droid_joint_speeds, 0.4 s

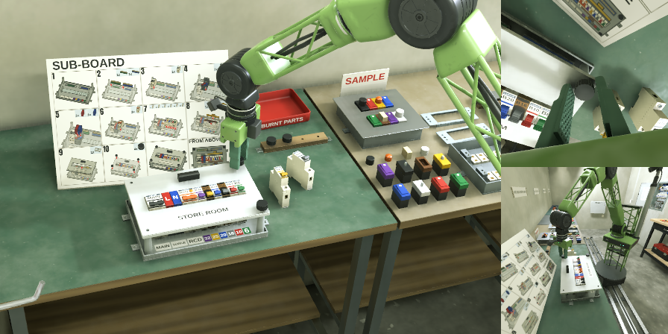R joints -1 40 92 -1 48 -6, 914 6 79, 0 -1 -100, 13 -99 1, 31. Torso joints 566. Base. Camera 176 1213 1165, 40 -68 -61, -84 -54 5

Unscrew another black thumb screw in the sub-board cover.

[0.00, 0.00, -0.01, 0.00, 0.01, 1.54, 0.71, 0.000, 0.000, 0.000, 0.000]
